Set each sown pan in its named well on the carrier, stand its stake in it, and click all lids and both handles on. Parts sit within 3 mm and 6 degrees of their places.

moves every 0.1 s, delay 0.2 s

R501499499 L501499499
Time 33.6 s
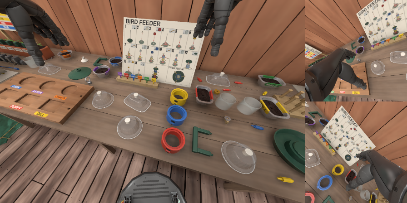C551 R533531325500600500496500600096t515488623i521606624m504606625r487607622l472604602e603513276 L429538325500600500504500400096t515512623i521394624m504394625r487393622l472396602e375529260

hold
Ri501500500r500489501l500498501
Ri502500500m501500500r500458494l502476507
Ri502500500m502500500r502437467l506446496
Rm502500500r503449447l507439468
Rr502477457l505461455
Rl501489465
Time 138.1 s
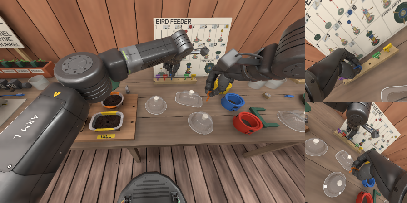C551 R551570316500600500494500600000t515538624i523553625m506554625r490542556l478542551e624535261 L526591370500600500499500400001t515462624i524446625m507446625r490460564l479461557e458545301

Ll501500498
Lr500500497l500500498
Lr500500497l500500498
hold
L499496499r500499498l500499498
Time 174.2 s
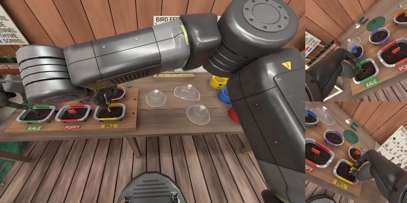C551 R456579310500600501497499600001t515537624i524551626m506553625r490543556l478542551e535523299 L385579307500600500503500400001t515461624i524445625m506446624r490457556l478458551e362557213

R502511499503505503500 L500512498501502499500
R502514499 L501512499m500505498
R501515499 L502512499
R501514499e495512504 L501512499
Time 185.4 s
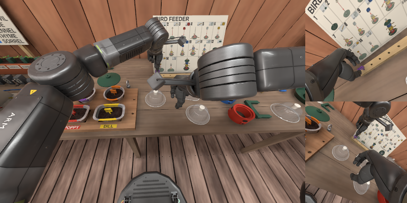C551 R520577311500600504497496600032t515523624i524570625m507571625r490540566l479539559e601530288 L505588379500600499497499400019t515470624i524435625m506436625r490459566l479461559e444546303

Lt500497499i500501500m500502499
Lt500502500m500501500r500500501l500500501
Lt500501500
Lt500496500i499502500m500502500r500499499l500499499
Lt500498501i500503501m500504501r499500500l501500500
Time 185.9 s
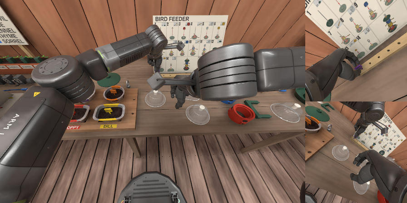C551 R520576311499600504497496600032t515523624i524570625m507571625r490540566l479539559e600530288 L505591379500600499497499400016t515467624i524436625m506438625r490460566l479461560e444548303

Lt500498501m500504501
Lt500497500i500504500m500505500l500500501
Lt500496500i500506500m500506500
Lt500495500i500506500m500506500r501500500
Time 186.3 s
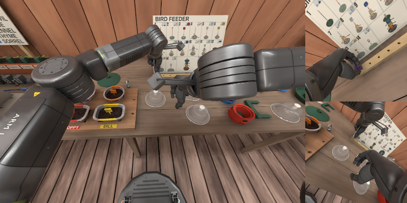C551 R520576311499600504497496600032t515523624i524570625m507571625r490540566l479539559e600530288 L505591379500600499497499400011t515466625i524439626m506441626r490460566l479461560e444548303

Li500506500m500506500
Lt500499500i500504500m500502499
Lt500495498i499503499m500503498r500500499l500500499
Lt501489496i499503498m500504497r500500497l500500497
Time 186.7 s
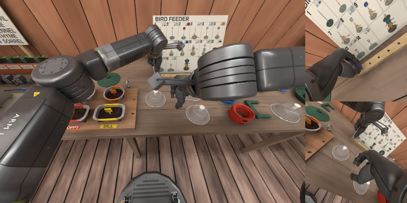C551 R520576311499600504497496600032t515523624i524570625m507571625r490540566l479539559e600530288 L505590379500600499497499400003t515463625i524444626m506447626r490460566l479461560e444548303

Lt501486495i499504498m499505497l501500497
Lt501488496r500500497
Lt501488496i499506498m499507497r500500497l501499498
Ll500500498
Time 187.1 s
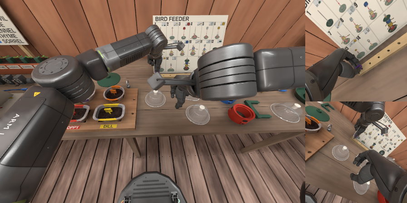C551 R520577311499600504497496600032t515523624i524570625m507571625r490540566l479539559e600530288 L505591379500600499497499400001t515461624i524445626m506447625r490460563l479461557e444548303

Lr500500497l500500498
Lm500506497r500500497l500500498
hold
R503499505500499500500 L499491498r500499497l500499498
R510500514500497500500 L499478498e503487498
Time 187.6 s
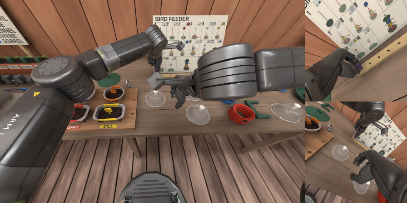C551 R520576311499600504497496600032t515523624i524570625m507571625r490540566l479539559e600530288 L505591379500600499497499400001t515462624i524445626m506447626r491460560l479460554e444548303

R518501526499495500500 L497462498e503480497
R525501535499494500500 L494451496r499499499l500499498e500475495
R530501541499493500500 L482453490e484478495
R532501544499492499500 L464464481500499500500e460482494
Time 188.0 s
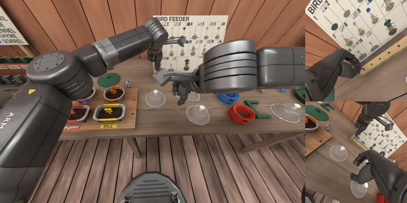C551 R525577318499600503492497600032t515523624i524570625m507571625r490540566l479539559e608535284 L505581379500600499497499400001t515462624i524445626m506447626r491459557l479459552e444541302

R531502545499492499500 L450479474r500498499e442490492
R529503543499492499500 L444491471500499500500e439496490
R525505537500493500500 L444497471499499500500e441500486
R520507528500495500500 L444499470499498500500e442504482
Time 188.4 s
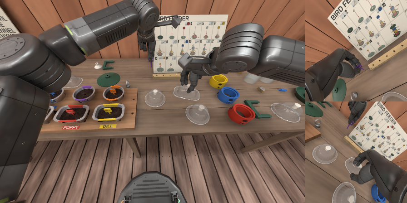C551 R536578333500600501483499599032t515523624i524570625m507571625r490540566l479539559e613540280 L493569373500600500498500400001t515462624i524445626m507447626r490458556l478458551e431536300

R513506516500497500500 L445499470e444504478
R505503506 L444500470e447505475
L443500470499499500500e448507471
L443499470e452508469
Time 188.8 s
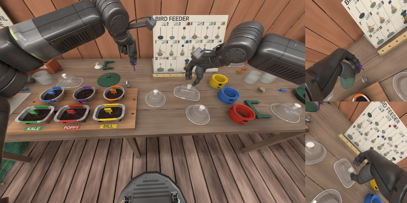C551 R545580345500600500476500597032t515523624i524570625m507571625r490540566l479539559e616543278 L470568361500600500500500400001t515462624i524445626m507447626r490457556l478458551e403537291

R499499499 L444500470499498500500e456508467
L444499471e458507463
L445499471e461509461
L445500470499499500500e463511458
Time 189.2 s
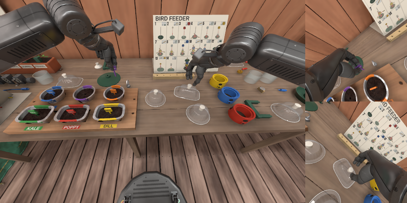C551 R545581346500600500476500597032t515523624i524570625m507571625r490540566l479539559e616543278 L449569350500600500502500400001t515462624i524445626m507447626r490457556l478458551e385540278

L447503471e468511458
L450510473499498500500e471511456
L460518478e478513463
L475522486e486513475
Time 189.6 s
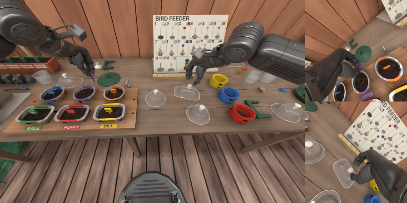C551 R545580346500600500476500597032t515523624i524570625m507571625r490540566l479539559e616544278 L430569340500600499503499400001t515462624i524445626m507447626r490457556l478458551e374543265

L488520493
L497511498
hold
L501498499500500501500
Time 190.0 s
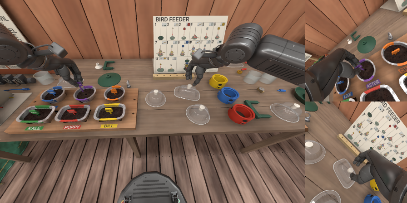C551 R545581346500600500476500597032t515523624i524570625m507571625r490540566l479539559e617544278 L419577335500600499504499400001t515462624i524445626m507447626r490457556l478458551e368548254

hold
hold
hold
hold
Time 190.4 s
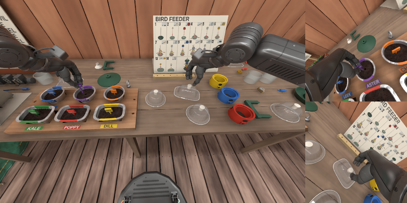C551 R545581346500600500476500597032t515523624i524570625m507571625r490540566l479539559e616544278 L419578335499600499504499400001t515462624i524445626m507447626r490457556l478458551e367548254

hold
R501499499 L501499499
L502499499
R501499499
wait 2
L500502500502503499500
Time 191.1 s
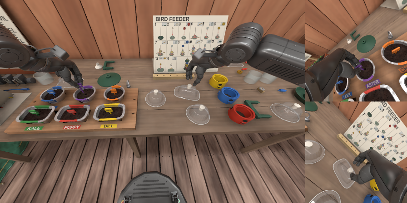C551 R545581346500600500476500597032t515523624i524570625m507571625r490540566l479539559e616544278 L419578335499600499504499400001t515462624i524445626m507447626r490457556l478458551e368548254

L500506501503506499500
L500510501503506499500
L500511500502504499500
L501513500501502499500
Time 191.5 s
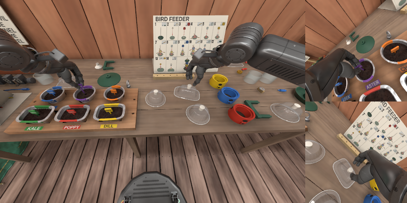C551 R545581346500600500476500597032t515523624i524570625m507571625r490540566l479539559e616544278 L419580335500600501499501400001t515462624i524445626m507447626r490457556l478458551e367549253

R501501499 L501513499
R500509500500499500500 L500513499
R500519500t500502500i500497500m500497500 L500512499
R500524500t500504500i500498500m500498500
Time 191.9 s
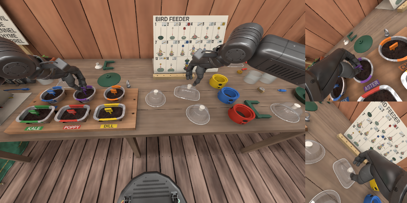C551 R545581346500600500476500597032t515523624i524570625m507571625r490540566l479539559e617544278 L419585335501600502497502400001t515462624i524445626m506447626r490457556l478458551e366551252

R500523500t500502500i500498500m500498500 L501503499
R500514499t500503500i500498500m500498500
R500505499t500499500i500499500m500499500
hold
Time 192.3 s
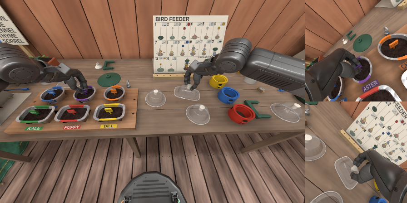C551 R545590346500600500475500597027t515526624i524568625m507568625r490540566l479539559e617547278 L419587336501600502497502400000t515462624i524445626m506447626r490457556l478458551e366552251

Rt500502500i500497500m500497500 Lt501491497i499504498m499504498
Rt500504500i500495500m500495500 Lt500497499i500501499m500502499
Ri500495500m500495500 Lt500501500i500499500m500499500
Rt500504500i500495500m500495500 Lt500501500i500499500m500499500
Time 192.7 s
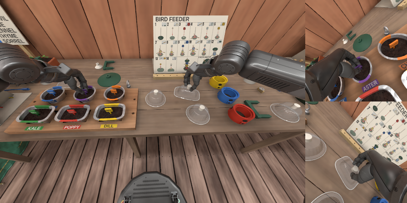C551 R545590347500600500475500597023t515528624i524565626m507565625r490540566l479539559e617548278 L419588336501600502497502400001t515462624i524445625m506447626r490457556l478458551e366552251

Rt500504500i500495500m500495500 Lt500502500i500498500m500498500
Rt500504500i500495500m500495500 Lt500502500i500497500m500497500
Rt500504500i500494500m500501500 Lt500505500i500494500m500493500r500501501l500501501
Rt500501500i500499500m500499500 Lt500506500i500493500m500491500r500501502
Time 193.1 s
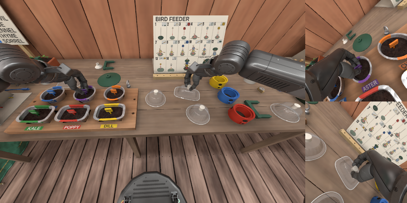C551 R545591346500600500475500597015t515531624i524560626m507560626r490540566l479539559e617548278 L419588336501600502497502400005t515464624i524443625m506445626r490457556l478458551e366552251

Rt500506498i499497498m499497498 Li500495500r500502506l500502505
Rt501510497i499495498m499494498r500500497l500500498 Lm500497500r500501504
Rt501512496i499494497m500494497 Lr500501507
Ri499494498m500495498r500500497l501500497 Ll501501503
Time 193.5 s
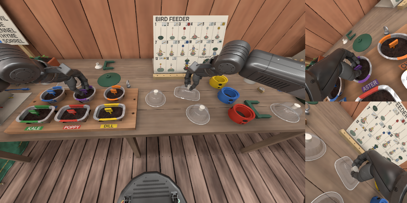C551 R545590346500600500475500597012t515532624i524559625m506559625r490540565l479539559e617548278 L419588336501600502497502400019t515470624i524436625m506436626r490459561l478460555e366552251

Ri499494498m500495498r500500497l501501497 Lr500501504l501501503
hold
Rr500500497l500500498
Rr500501497l500500498 Ll500499501
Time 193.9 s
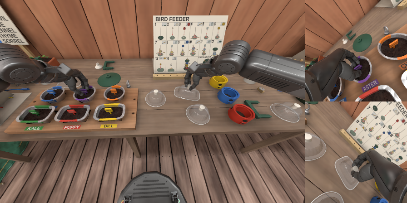C551 R545590347500600500475500597011t515532624i524558625m506558625r490540561l479540555e617548278 L419588336501600502497502400019t515470624i524436625m506436626r490460566l479462558e366552251

R500493499t501517495i498491497m500492497l500500498 L500491499
R500481499t502520493i498490496m499491496r500501498l500501498e498488500 L499478500
R499463499t502521493i498489496r500501498e497482500 L490470507t500506500i500495500m500494500
R497450497m499490496l500501499 L475472519500499500500i500494500
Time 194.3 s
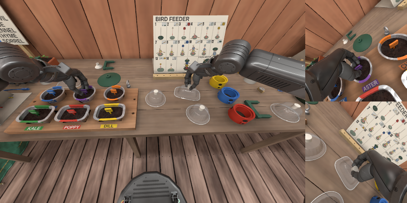C551 R545589346500600500475500597010t515533624i524558625m507558625r490541559l479540553e617548278 L419586335501600502497502400019t515470624i524436625m506436626r490460566l479461559e366552251

R487450493500498500500r500501499l500501499 L461482529
R470461487500497500500 L455492535499498500500m500498500
R455475481500495500500 L452498538t500501500
R448488477500495500500r500501499e474483520 L452501537500498501500
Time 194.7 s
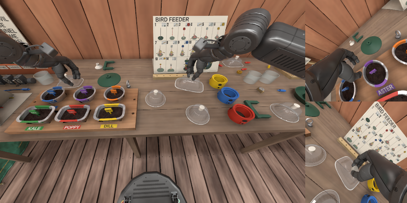C551 R542572345500600500474500596009t515533624i524557625m506558625r490542557l478541552e615541279 L409577344501600502498502400031t515476624i524430625m506430626r490460566l479461559e367550253

R446495475500495500500e471484521 L452502537500497501500
R446498475500495500500e468486521 L454503535e512496523
R446499475500494500500e465488522 L460505531500498501500
R446498476500494500500e461487521 L470506524
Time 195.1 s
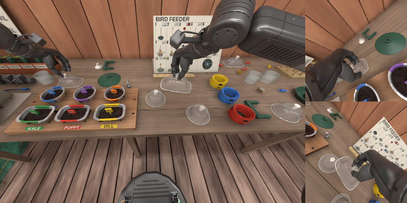C551 R522568337500600500468500595009t515533624i524557625m506558625r490543556l478541551e606534286 L390578358501600500501500400032t515476624i524430625m506430626r490460566l479461559e370550259

R446500475500494500500e460489520 L482507514
R446499475500495501500e455488518 L492503506501499501500
R446499475500495501500
R447499476500495501500
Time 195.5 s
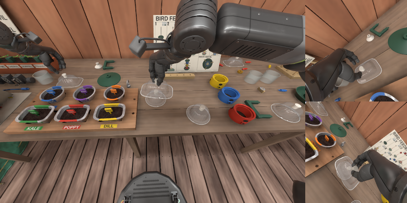C551 R501568327501600500460500592009t515533624i524557625m506558625r490543556l478541551e591529294 L379581367501600500502500400032t515476624i524430625m506430626r490460566l479461559e374549266

R446499476500494501500
R446499476500494500500e449491508
R447499476500494500500e448490504
R448500476500495500500
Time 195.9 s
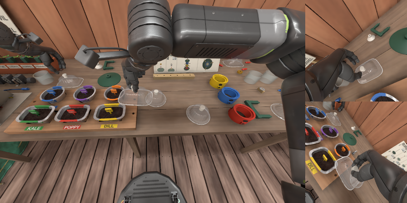C551 R479568319500600500454500589009t515533624i524557625m506558625r490543556l478541551e573525300 L379581367500600500503500400032t515476624i524430625m506430626r490460566l479461559e374549266

R455502479500496501500
R465504483500496501500
R480505490
R492503495
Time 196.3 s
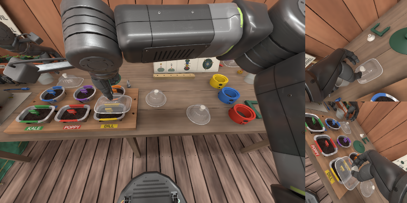C551 R459569310501600500448500585009t515533624i524557625m506558625r490543556l478541551e551522301 L380581367500600500503500400032t515476624i524430625m506430626r490460566l479461559e375549266

hold
hold
hold
hold
